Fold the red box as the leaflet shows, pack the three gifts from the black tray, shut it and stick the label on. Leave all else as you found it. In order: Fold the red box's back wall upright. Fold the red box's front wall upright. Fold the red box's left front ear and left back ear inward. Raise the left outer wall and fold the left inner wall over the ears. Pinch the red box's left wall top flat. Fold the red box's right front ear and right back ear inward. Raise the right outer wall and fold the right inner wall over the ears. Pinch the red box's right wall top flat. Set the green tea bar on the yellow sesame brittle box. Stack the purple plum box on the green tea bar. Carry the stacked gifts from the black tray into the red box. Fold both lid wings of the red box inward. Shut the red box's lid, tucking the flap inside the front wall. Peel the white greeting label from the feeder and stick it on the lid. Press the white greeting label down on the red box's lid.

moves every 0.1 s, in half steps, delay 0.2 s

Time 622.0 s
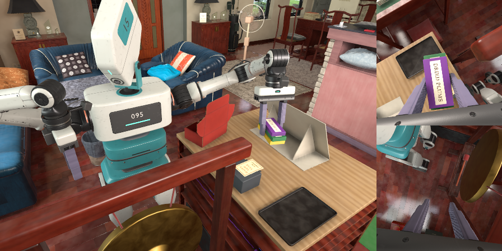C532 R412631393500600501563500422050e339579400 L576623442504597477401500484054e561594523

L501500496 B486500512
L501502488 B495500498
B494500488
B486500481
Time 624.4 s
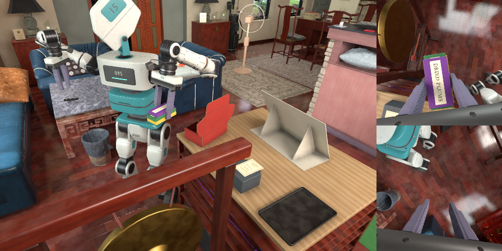C532 R329631568500600500477500403050e290580630 L467623468484597483427500569054e523593528

L503500499499500502500 B452502444
B457502450
R499500497 L501498498 B463502457
B469501464
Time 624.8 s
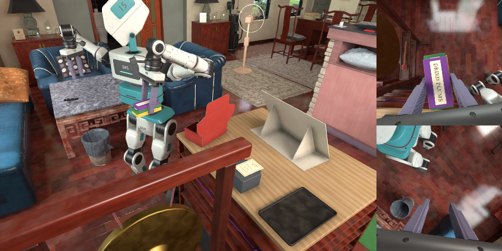C532 R334631604500600500460500408050e306580672 L452623481480597485440500580054e518594530

L501500498 B476500472
B482500479
R499502497 B489500487
L503500499
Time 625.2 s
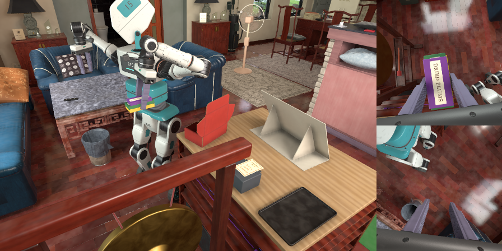C532 R339630623500600500451500413050e317580692 L444623489479597487449500586054e515594532

R499500497
hold
hold
hold
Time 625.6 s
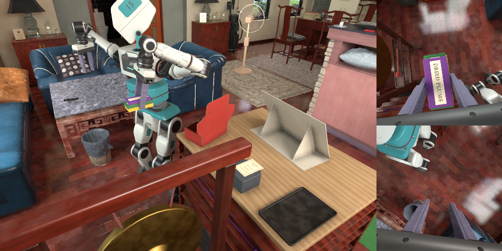C532 R339631623500600500451500413050e318579693 L445623489479597488449500586054e515594532

hold
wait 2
B500500504
B500500510
B500500517
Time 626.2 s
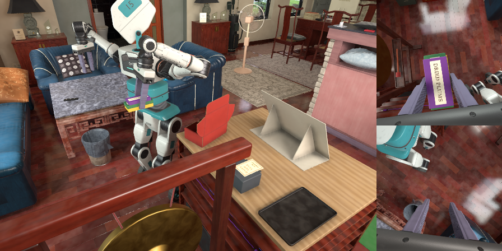C532 R339631623500600500451500413050e318579693 L445623489479597487449500586054e515594532

B500500524
L502498501 B500500532
R501500498 B500500538
L503498499 B499500544
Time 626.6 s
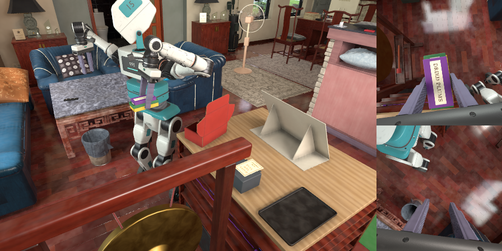C532 R340631617500600500457500410050e315579684 L454623490480597486444500583054e523594538

B499500550
L502498501 B500500556
B500500561
B500500565
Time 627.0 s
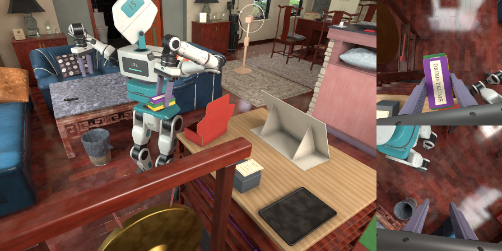C532 R345631603500600500470500405050e310579665 L476623494482597483432500574054e538594553

L502498501 B499500569
B499500572
B499500575
B500500578
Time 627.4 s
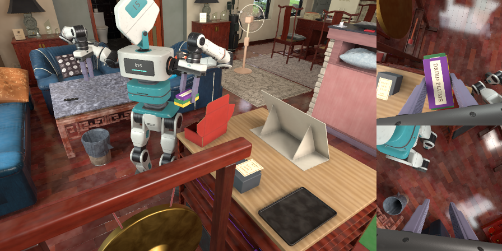C532 R355631585500600500491500400050e308579638 L506623506486597480419500558054e555594577

B500500580
B499500581
R500500500 L501498503 B499500582
B499500582
